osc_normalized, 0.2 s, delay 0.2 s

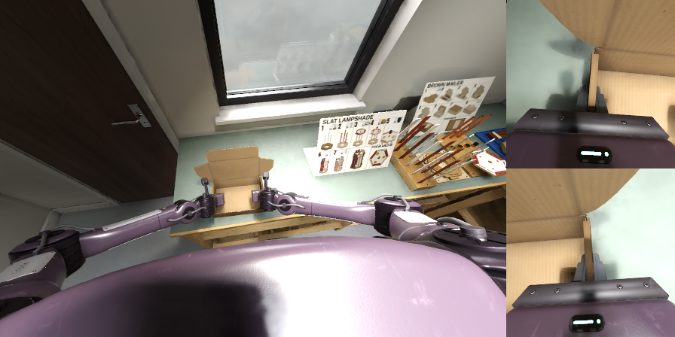R 451 -100 26, 54 -1 -84, -1 -100 0, 9. L 458 130 25, 53 0 -85, -1 -100 0, 10. Base. Head -8 58. Camera 122 -9 787, 52 -7 -85, -14 -99 0

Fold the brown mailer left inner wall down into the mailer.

[0.000, 0.000, 0.000, 0.000, 0.000, 0.000, 0.45, 0.000, 0.000, 0.000, 0.000, 0.000, 0.000, 0.46, 0.001, 0.000, 0.001, 0.000, 0.000]
